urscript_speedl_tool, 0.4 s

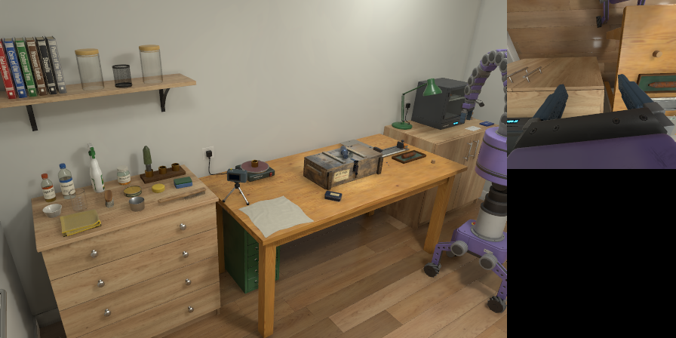R 1530 814 2577, 0 100 0, -77 0 -64, 94. Base. Camera 1089, 0 43 91, 100 0 0

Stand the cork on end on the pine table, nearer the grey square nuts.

speedl(in_tool([-0.006, 0.043, 0.028, -0.01, 0.01, 0.00]), a=5)
rq_move(16)
set_base([0.000, 0.000, 0.000])
